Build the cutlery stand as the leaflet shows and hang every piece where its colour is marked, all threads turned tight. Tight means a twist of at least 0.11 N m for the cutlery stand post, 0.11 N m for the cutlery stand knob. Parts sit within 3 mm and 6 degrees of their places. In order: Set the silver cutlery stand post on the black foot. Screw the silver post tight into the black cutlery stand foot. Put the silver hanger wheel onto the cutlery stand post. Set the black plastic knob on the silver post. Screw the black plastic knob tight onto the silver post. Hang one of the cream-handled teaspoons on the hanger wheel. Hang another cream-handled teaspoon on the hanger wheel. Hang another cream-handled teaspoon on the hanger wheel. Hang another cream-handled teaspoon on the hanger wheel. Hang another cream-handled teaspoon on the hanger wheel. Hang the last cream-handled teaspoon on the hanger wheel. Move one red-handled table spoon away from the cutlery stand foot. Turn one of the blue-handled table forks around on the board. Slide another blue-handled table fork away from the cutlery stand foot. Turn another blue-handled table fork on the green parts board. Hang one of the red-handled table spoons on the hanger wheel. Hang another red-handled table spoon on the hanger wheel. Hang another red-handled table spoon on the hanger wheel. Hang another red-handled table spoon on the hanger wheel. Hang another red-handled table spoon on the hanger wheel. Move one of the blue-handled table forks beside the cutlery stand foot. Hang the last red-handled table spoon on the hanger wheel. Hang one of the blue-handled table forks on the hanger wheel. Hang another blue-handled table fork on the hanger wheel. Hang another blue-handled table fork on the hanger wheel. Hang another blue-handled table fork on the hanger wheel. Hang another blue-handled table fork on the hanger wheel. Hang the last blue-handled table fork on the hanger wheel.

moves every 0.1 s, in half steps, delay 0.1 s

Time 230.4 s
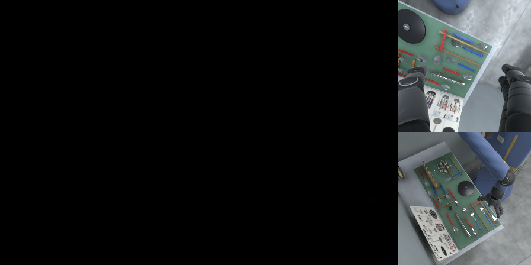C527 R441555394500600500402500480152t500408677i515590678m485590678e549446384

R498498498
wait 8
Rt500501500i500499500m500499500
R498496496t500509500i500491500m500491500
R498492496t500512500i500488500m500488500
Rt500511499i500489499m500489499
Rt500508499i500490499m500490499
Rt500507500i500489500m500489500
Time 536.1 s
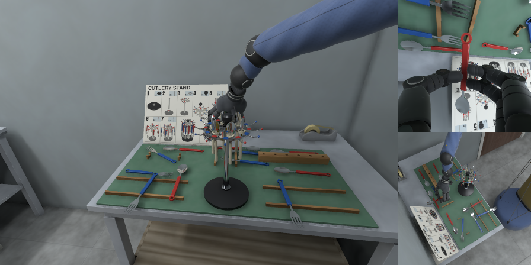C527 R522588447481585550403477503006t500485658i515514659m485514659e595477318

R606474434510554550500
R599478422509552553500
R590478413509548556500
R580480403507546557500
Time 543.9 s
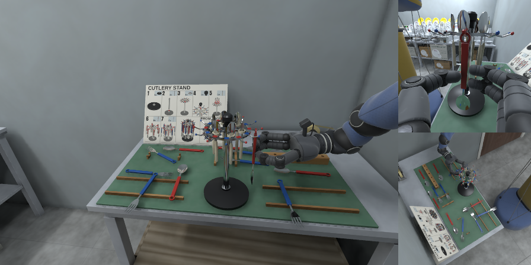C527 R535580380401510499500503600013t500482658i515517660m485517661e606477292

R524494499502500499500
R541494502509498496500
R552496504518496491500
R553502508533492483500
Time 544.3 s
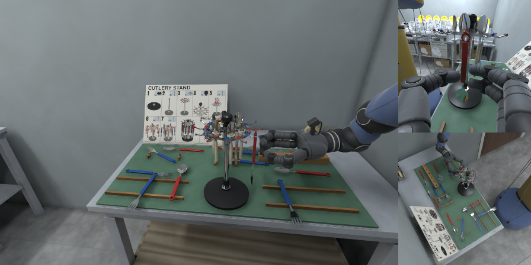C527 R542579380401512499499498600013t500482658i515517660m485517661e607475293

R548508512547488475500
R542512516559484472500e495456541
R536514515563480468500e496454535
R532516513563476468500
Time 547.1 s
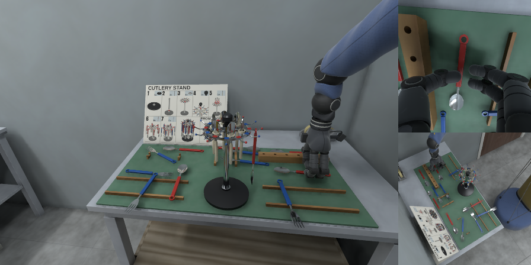C527 R593617402500600500486500401013t500482658i515517660m485518661e598457320

hold
hold
R498496501500504500500
R499496506500506500500
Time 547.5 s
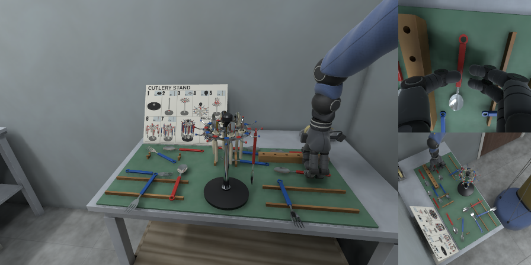C527 R592617402500600500485500401013t500482658i515517660m485518661e598458320

R499498508500508500500
R499498508500508500500
R498496504500506500500
hold
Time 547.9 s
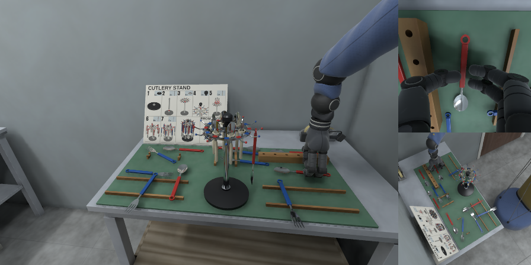C527 R593618404500600500480500402013t500482658i515517660m485518661e598459321

hold
hold
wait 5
R497498500
R497500500
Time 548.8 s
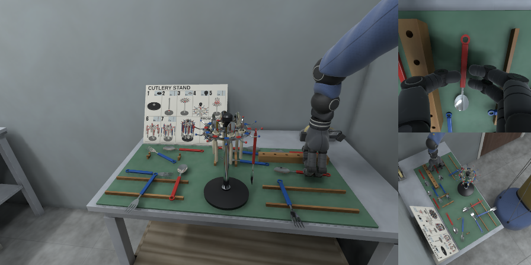C527 R593617404500600500479500402013t500482658i515517660m485518661e598459321

R499502498
R499504498
R497504500
R497506500
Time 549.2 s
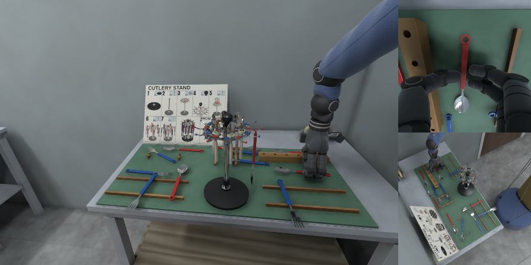C527 R593619404500600500479500402013t500482658i515517660m485518661e597459322

R499506498
R498508497
R496508498502500499500
R498508497
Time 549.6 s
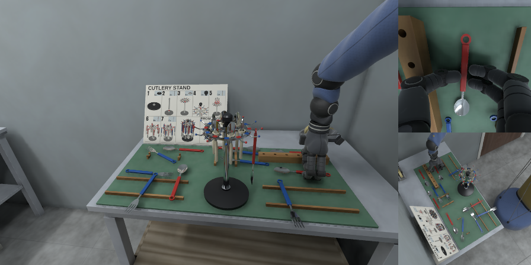C527 R593621404500600500479500402013t500482658i515517660m485518661e597461323

R499496498500500500500m500499500
hold
hold
hold
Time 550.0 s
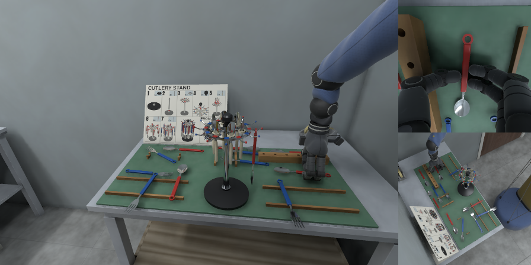C527 R593621405500600500479500402013t500482658i515517660m485517660e596461323

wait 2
R498494497
Rt500504500i500496500m500496500
R499494498t500505500m500495500
Ri500495500m500495500
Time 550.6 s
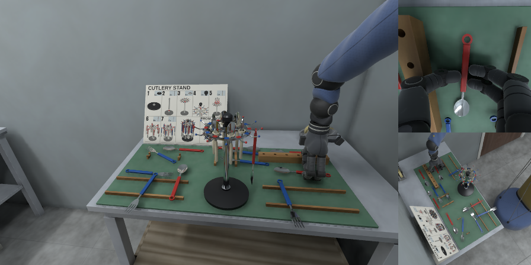C527 R593621404500600500479500402011t500482658i515516660m485516660e597461322

Rt500500499i500500499m500499499
Rt500502498i500498498m500498498
Rt500504497i500497498m500497497
hold
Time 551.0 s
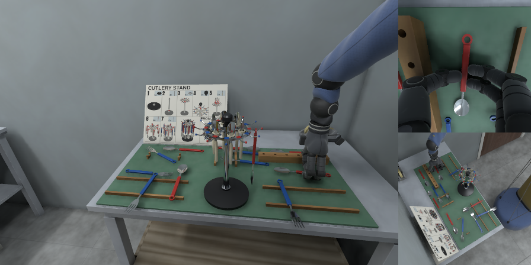C527 R593621404500600500479500402008t500484659i515515660m485514660e597461322

Rm500497499
Rt500502499i500498500m500498500
hold
hold
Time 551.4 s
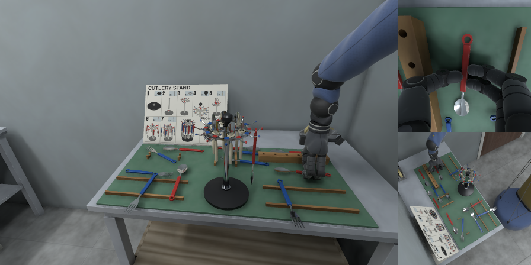C527 R593621404500600500479500402007t500485658i515514659m485514660e597461322

R496494498
R496486498
R499474498
R499462498t500504499i500498499m500497499
